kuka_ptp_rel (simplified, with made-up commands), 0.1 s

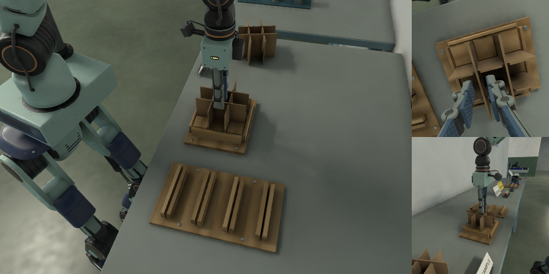R joints -28 18 -6 109 2 52 7, 440 173 118, 1 0 -100, -24 97 0, 22. Torso joints 356. Camera 722 -378 697, -33 55 -76, 88 48 -3

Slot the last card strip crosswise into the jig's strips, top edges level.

PTP_REL {A1 0.23, A2 -1.21, A3 0.06, A4 -2.33, A5 0.07, A6 3.87, A7 -0.12}
GRIP(48.0)
